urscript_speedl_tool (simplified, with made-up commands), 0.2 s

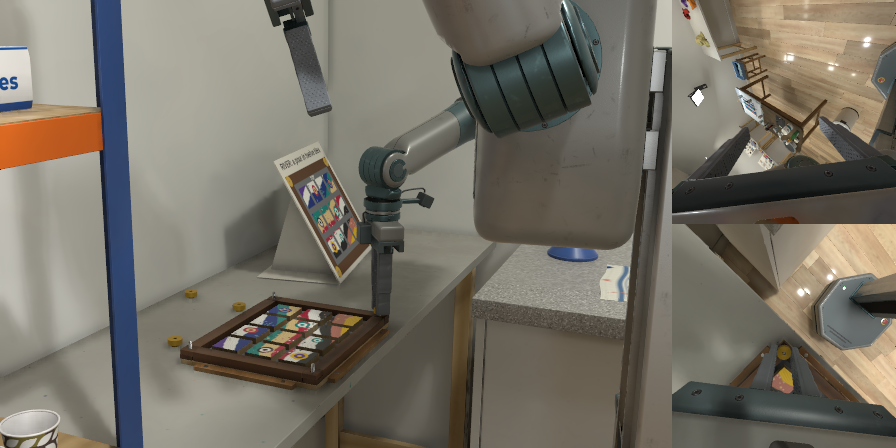R 87 496 1447, 0 100 0, 20 0 -98, 25. L -31 20 775, 23 64 -74, 20 71 67, 128. Base. Camera 539, 0 23 97, 100 -1 0

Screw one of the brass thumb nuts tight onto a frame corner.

right: speedl(in_tool([-0.001, -0.001, -0.004, 0.00, 0.00, 2.15]), a=5)
right: rq_move(255)
left: speedl(in_tool([0.000, 0.000, 0.000, 0.00, 0.00, 0.00]), a=5)
left: rq_move(0)
set_base([0.000, 0.000, 0.00])
